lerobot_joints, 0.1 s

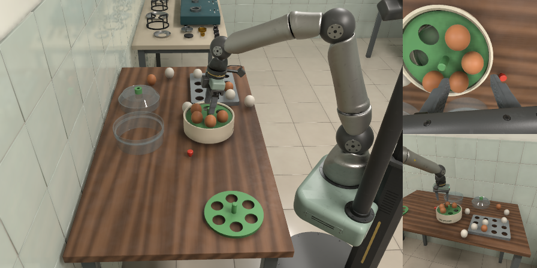R joints -14 15 2 101 5 57 145, 520 160 152, 11 12 -99, -75 66 0, 62. Torso joints 405. Base. Camera -155 1086 872, 49 -64 -60, -79 -61 0
{"j1.pos": -14.4, "j2.pos": 14.9, "j3.pos": 2.3, "j4.pos": 100.5, "j5.pos": 5.1, "j6.pos": 56.8, "j7.pos": 145.3, "grip.pos": 57, "t1.pos": 404.5, "forward.pos": 0.0, "left.pos": 0.0, "turn_left.pos": 0.0}

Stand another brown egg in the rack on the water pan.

{"j1.pos": -11.9, "j2.pos": 14.5, "j3.pos": 1.3, "j4.pos": 95.3, "j5.pos": 8.4, "j6.pos": 57.7, "j7.pos": 144.6, "grip.pos": 57, "t1.pos": 404.4, "forward.pos": -0.1, "left.pos": 0.1, "turn_left.pos": 0.0}
